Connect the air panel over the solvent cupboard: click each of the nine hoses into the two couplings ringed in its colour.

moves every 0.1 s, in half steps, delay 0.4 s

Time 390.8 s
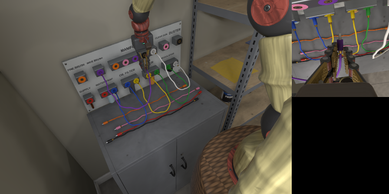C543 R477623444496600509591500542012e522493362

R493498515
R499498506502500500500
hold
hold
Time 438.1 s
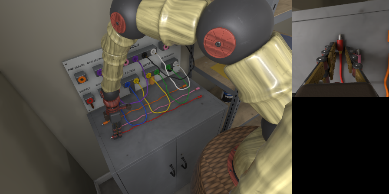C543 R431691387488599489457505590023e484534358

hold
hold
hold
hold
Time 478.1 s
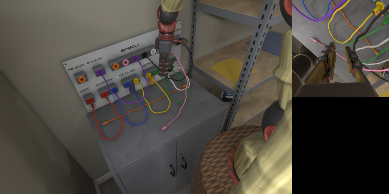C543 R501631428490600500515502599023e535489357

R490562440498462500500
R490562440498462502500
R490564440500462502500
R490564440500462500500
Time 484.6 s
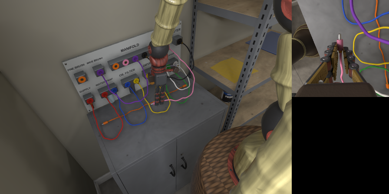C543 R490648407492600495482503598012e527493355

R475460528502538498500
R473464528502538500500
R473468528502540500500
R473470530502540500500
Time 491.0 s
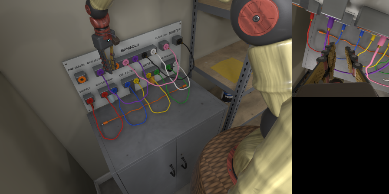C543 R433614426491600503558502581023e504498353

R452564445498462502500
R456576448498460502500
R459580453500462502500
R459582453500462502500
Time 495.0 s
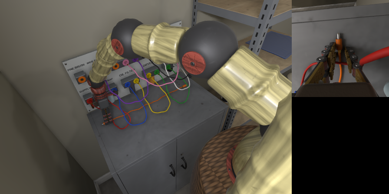C543 R414691412494599491454506589023e478552366

R503504496498500500490
R505504495498500502490
hold
R505504493498500500491
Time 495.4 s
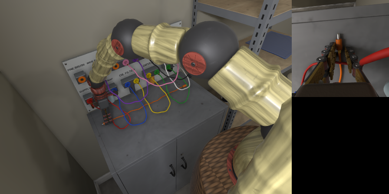C543 R414691412494599491454506589023e478553366

R505502493498500498493
R505502493498500500493
R505502495498500500493
hold
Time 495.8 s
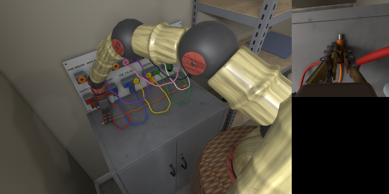C543 R414691412494599491454506589014e479553366

hold
hold
hold
hold
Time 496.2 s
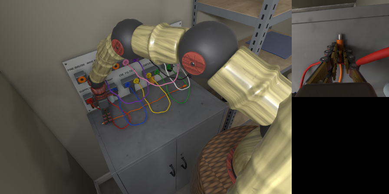C543 R414691412494599490454506589013e478553366

hold
hold
hold
R505498495
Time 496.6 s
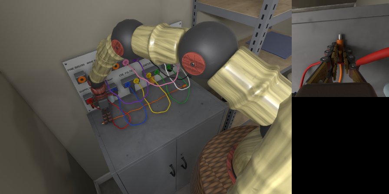C543 R414691412494599490454506589013e478553367

R505494493
R508486489
R511478486
R519470471
R528468454
R539470436
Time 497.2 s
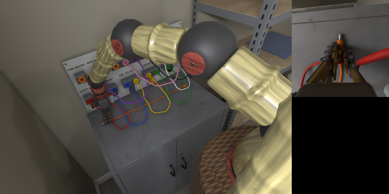C543 R414691412494599490454507589012e479552366

R545474422
R554482410
R557484404
R552478407498502500500
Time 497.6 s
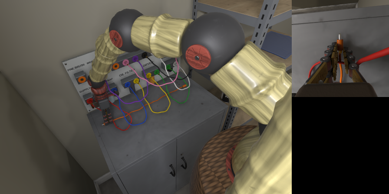C543 R418686405494599490455506589012e481540362

R545468414498506500500
R533452424498514500500
R521436435500520500500
R509418449500526500500
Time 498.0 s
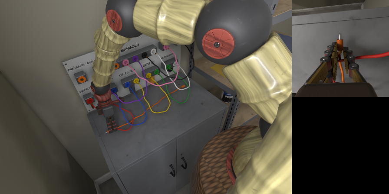C543 R427683388494599490455506589012e483531355

R497406457500532498500
R490396464500536500500
R487392465500538500500
R487390465500540500500
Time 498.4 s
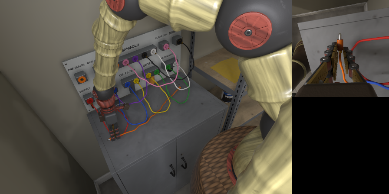C543 R434674372492599491463505593012e487517346

R485390467500540498500
R485390467500538498500
R487390467500538500500
R487390467500540500500
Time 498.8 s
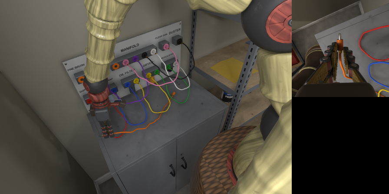C543 R432651363490599495491504599012e497497332

R487392469500540500500
R486402477500538498500
R483414493502536498500
R479436515502534500500
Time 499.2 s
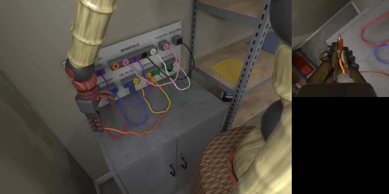C543 R429629356488599498519504598012e506485322

R480462537500534500500
R477488565500532500500
R474506585502530500500
R474520595502528500500
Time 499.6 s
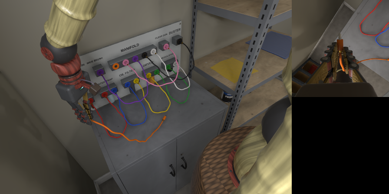C543 R425610352489599503545503589012e511479317

R473524599502528500500
R473524599502526500500
R475524599504526501500
R473524599504526501500
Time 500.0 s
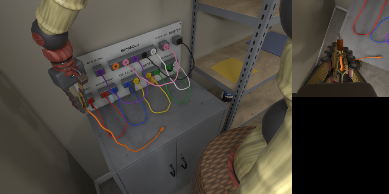C543 R420608364490599504562503578012e507482322

R473524599504526501500
R472522593504522501500
R472518583504516503500
R477512565502510502500
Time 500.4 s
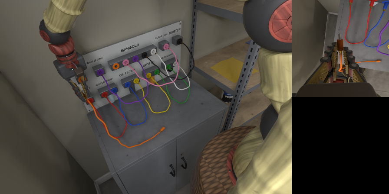C543 R413615389492599507578502563012e496494337

R482508548502506500500
R489502531
R493500517
R497496508502500502500
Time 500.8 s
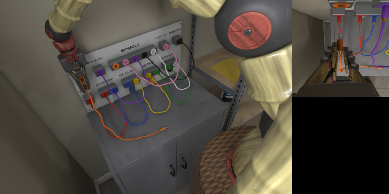C543 R407620408494599508586501550012e489506347

hold
R504496499
hold
hold
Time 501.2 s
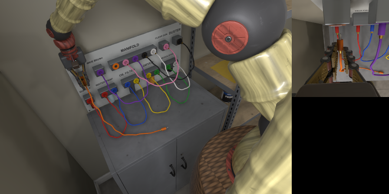C543 R404622414494599509587501549012e487509350

hold
R498496502496500497500
R495496507494498497500
R492496513493498495500
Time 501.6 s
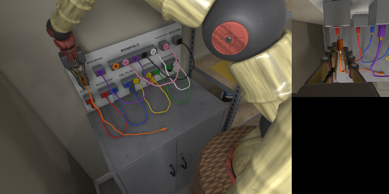C543 R404622414493599509587501549012e487509350

R491496517494498497500
R491494517
R493494515
R491490517504500503500
